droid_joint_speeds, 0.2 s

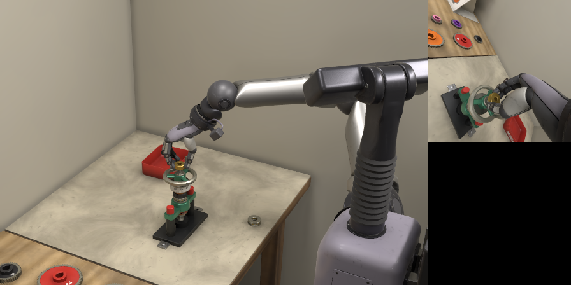R joints 148 52 41 100 -68 -51 17, 536 -187 1035, 0 0 -100, 94 33 0, 19, tips 14 23 104, 19 54 105, 4 54 105, -11 49 102. Torso joints 691. Base. Camera -145 1009 1848, 39 -79 -48, -89 -45 1

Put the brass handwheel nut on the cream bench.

[0.02, -0.02, 0.02, -0.04, 0.04, -0.04, -0.03, 0.95, 0.000, 0.000, 0.000, 0.000, 0.000, 0.000, 0.000, 0.000, 0.000, 0.000, 0.000, 0.000, 0.000, 0.000, 0.000, 0.00]
